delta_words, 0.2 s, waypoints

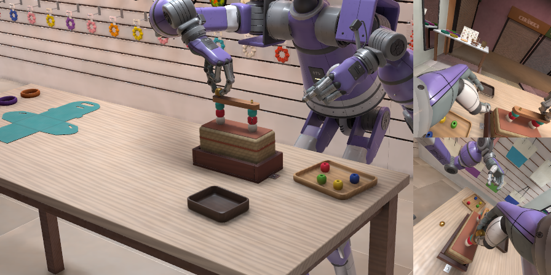R 5 529 1696, 0 100 0, 78 0 -62, 14, tips 16 32 124, 23 61 125, 7 62 125, -10 42 56. L 218 510 1557, -78 57 25, 30 0 95, 22, tips 15 -21 125, 15 -73 125, 6 -44 74, -10 -40 66. Base. Camera 736, -2 36 93, 100 5 0

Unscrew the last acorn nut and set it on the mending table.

R up 2 ccw 2 close 14t501513496i499493498m500493497r500500500 L right 0 open 1t500500500i500500500m500500499r500500500 B500500500
